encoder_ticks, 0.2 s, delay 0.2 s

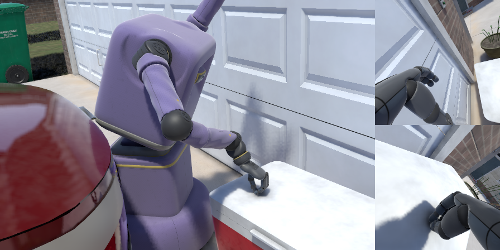R joints 68 53 -93 108 10 -68 97, 530 -287 435, -6 -6 -100, 96 -28 -4, 0, tips 17 34 105, 26 42 105, 7 42 105. L joints 161 5 -77 66 94 -107 64, 543 2 1130, 0 0 -100, -100 0 0, 83, tips 17 11 104, 26 -92 107, 7 -92 107. Torso joints 67. Camera 667 -1490 1166, -28 89 -36, 96 26 -9
2822,2647,988,3278,2164,1271,3151,0,17,34,105,26,42,105,7,42,105,3878,2101,1176,2803,3121,827,2772,83,17,11,104,26,-92,107,7,-92,107,67

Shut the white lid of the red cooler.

2831,2662,996,3313,2178,1245,3139,0,18,36,104,26,41,106,7,43,106,3879,2101,1177,2803,3121,826,2772,83,17,11,104,26,-92,107,7,-92,107,67
